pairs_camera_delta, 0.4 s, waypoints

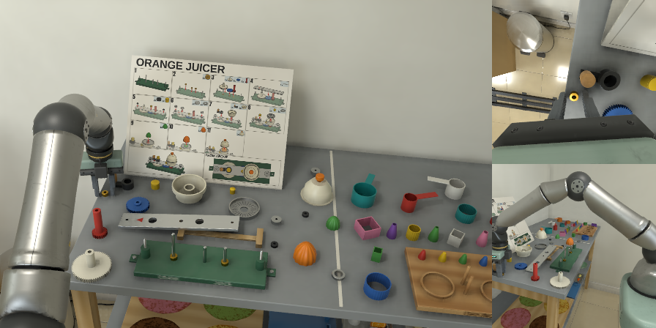R -389 74 1519, -6 81 59, 98 -6 18, 30. Base. Camera 990, 5 -81 -59

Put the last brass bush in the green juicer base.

position x=+0 y=+0 z=+0 grip=-16
